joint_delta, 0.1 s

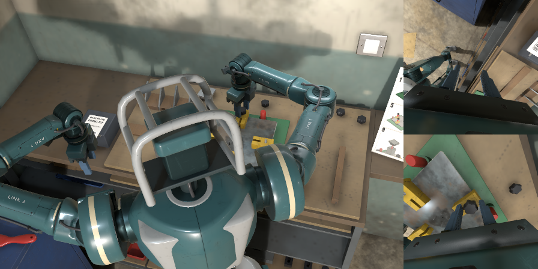R joints 82 42 -87 78 -95 86 -1, 546 -260 103, 0 0 -100, 61 -80 0, 38. L joints 129 63 -123 123 -74 84 129, 366 265 221, 0 0 -100, 96 -27 0, 48. Torso joints 492. Base. Camera -535 24 1280, 65 -8 -76, -22 -97 -9

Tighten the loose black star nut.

R502499496500501499221500 B500500500
